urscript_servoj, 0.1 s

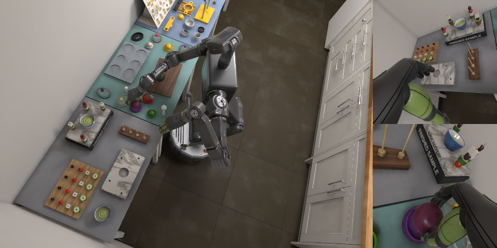R joints 52 4 -59 82 25 -76 36, 537 80 75, 0 0 -100, 91 42 0, 58, tips 15 8 124, 24 81 125, 6 81 125, -10 43 56, -22 42 51. L joints 107 93 -55 133 -83 105 -131, 293 369 386, 0 -1 -100, -98 -19 0, 96, tips 15 12 123, 21 -106 124, 4 -106 125, -13 -107 122, -28 -104 102. Torso joints 430. Base. Camera 354 901 1593, -10 -41 -91, -99 -2 12
servoj([0.9073, 0.0665, -1.0306, 1.4347, 0.4429, -1.3211, 0.6205]) # right
rq_move(101) # right
set_thumb([0.015, 0.008, 0.124]) # right
set_index([0.024, 0.081, 0.125]) # right
set_middle([0.006, 0.081, 0.125]) # right
set_ring([-0.010, 0.043, 0.056]) # right
set_little([-0.022, 0.042, 0.051]) # right
servoj([1.8642, 1.6223, -0.9536, 2.3183, -1.4549, 1.8320, -2.2781]) # left
rq_move(0) # left
set_thumb([0.015, 0.012, 0.123]) # left
set_index([0.021, -0.106, 0.124]) # left
set_middle([0.004, -0.106, 0.125]) # left
set_ring([-0.013, -0.107, 0.122]) # left
set_little([-0.028, -0.104, 0.102]) # left
set_torso([0.430])
set_base([0.000, 0.000, 0.0000])

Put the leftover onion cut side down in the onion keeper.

servoj([0.9032, 0.0690, -1.0293, 1.4318, 0.4459, -1.3158, 0.6178]) # right
rq_move(141) # right
set_thumb([0.016, 0.020, 0.124]) # right
set_index([0.023, 0.075, 0.125]) # right
set_middle([0.006, 0.075, 0.124]) # right
